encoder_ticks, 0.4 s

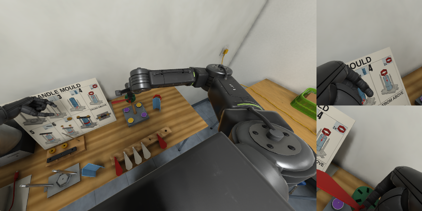R joints 72 41 -77 122 43 -81 85, 498 -67 243, 2 21 -98, 100 -4 1, 0, tips 13 34 105, 13 47 106, 5 37 56, -8 33 50, -18 33 45. L joints 44 65 -37 104 94 -54 23, 536 243 293, -6 -57 -82, -98 21 -7, 16, tips 13 -19 105, 13 -60 106, 5 -36 62, -9 -33 56, -18 -33 50. Torso joints 793. Base. Head -27 54. Camera 119 -33 654, 52 -27 -81, -46 -89 0
2863,2515,1168,3436,2532,1125,3020,0,13,34,105,13,47,106,5,37,56,-8,33,50,-18,33,45,2550,2792,1626,3226,3114,1437,2304,16,13,-19,105,13,-60,106,5,-36,62,-9,-33,56,-18,-33,50,793,0,0,2048,1735,2657

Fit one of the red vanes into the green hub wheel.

3042,2445,1014,3312,2611,1140,3200,0,14,41,103,14,39,103,5,37,56,-8,34,50,-17,33,45,2551,2792,1626,3227,3115,1435,2305,16,14,-19,105,12,-59,106,5,-36,62,-9,-33,56,-18,-32,50,792,0,0,2048,1736,2657
